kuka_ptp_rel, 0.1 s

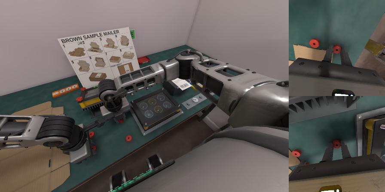R joints 76 17 -97 102 -106 82 -98, 361 -5 20, 0 0 -100, 11 -99 0, 24. L joints 96 37 -127 133 70 -63 16, 277 135 16, 0 0 -100, -99 -12 0, 24. Torso joints 355. Base. Head -23 50. Camera 111 -30 463, 59 -25 -77, -39 -92 0

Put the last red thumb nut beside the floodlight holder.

R: PTP_REL {A1 0.05, A2 -0.01, A3 0.03, A4 0.08, A5 -0.02, A6 0.04, A7 0.09}
R: GRIP(35.5)
L: PTP_REL {A1 0.02, A2 0.00, A3 -0.02, A4 0.04, A5 -0.05, A6 -0.01, A7 -0.02}
L: GRIP(36.4)
